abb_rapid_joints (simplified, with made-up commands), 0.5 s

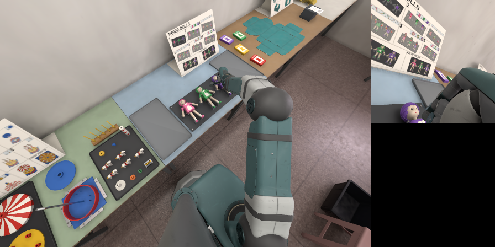R joints -51 58 79 -13 6, 525 597 918, 16 30 -94, 66 67 33, 0, tips 21 44 80, 18 46 124, 6 44 75. Torso joints 673. Base. Head 53 66. Camera -24 221 1601, 24 33 -91, 80 -60 0
MoveAbsJ [-50.7,57.7,78.6,-12.9,6.1], v10, fine, tool0;
g_MoveTo 0.0;
Set_thumb [20.6,44.0,80.4];
Set_index [17.7,45.6,123.7];
Set_middle [6.0,43.6,74.6];
Set_torso [672.6];
Set_base [0.0,0.0,0.0];
Set_head [53.3,65.9];

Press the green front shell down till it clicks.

MoveAbsJ [-56.4,53.7,93.9,-23.9,6.1], v200, fine, tool0;
Set_thumb [20.6,44.5,80.6];
Set_index [16.8,47.4,124.2];
Set_middle [6.0,43.6,74.5];
Set_base [0.2,0.0,0.0];
Set_head [53.2,65.9];
